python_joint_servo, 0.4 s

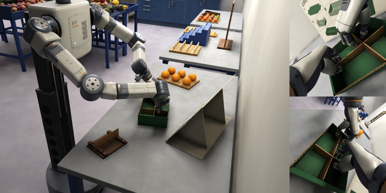R joints 53 9 -61 55 86 -69 -75, 572 32 902, 3 6 -100, -24 97 5, 18, tips 15 30 124, 24 63 125, 6 63 125, -10 40 66, -22 39 59. L joints 46 39 -79 107 13 -75 81, 525 137 903, 5 3 -100, -99 -10 -5, 18, tips 15 -30 124, 23 -63 125, 6 -63 125, -10 -40 66, -22 -39 59. Torso joints 828. Base. Camera 862 -1040 1624, -29 82 -50, 94 35 4
right.servo_j([0.926, 0.158, -1.056, 0.958, 1.498, -1.204, -1.316])
right.gripper.move(0.018)
right.move_thumb(0.015, 0.030, 0.124)
right.move_index(0.024, 0.063, 0.125)
right.move_middle(0.006, 0.063, 0.125)
right.move_ring(-0.010, 0.040, 0.066)
right.move_little(-0.022, 0.039, 0.059)
left.servo_j([0.810, 0.674, -1.379, 1.873, 0.228, -1.316, 1.406])
left.gripper.move(0.018)
left.move_thumb(0.015, -0.030, 0.124)
left.move_index(0.023, -0.063, 0.125)
left.move_middle(0.006, -0.063, 0.125)
left.move_ring(-0.010, -0.040, 0.066)
left.move_little(-0.022, -0.039, 0.059)
torso.move(0.828)
base.move(0.000, 0.000, 0.000)

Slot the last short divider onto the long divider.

right.servo_j([0.983, 0.243, -1.025, 1.150, 1.524, -1.325, -1.213])
right.move_middle(0.006, 0.064, 0.125)
left.servo_j([0.898, 0.757, -1.315, 2.023, 0.373, -1.398, 1.324])
left.move_ring(-0.010, -0.041, 0.066)
left.move_little(-0.021, -0.039, 0.059)
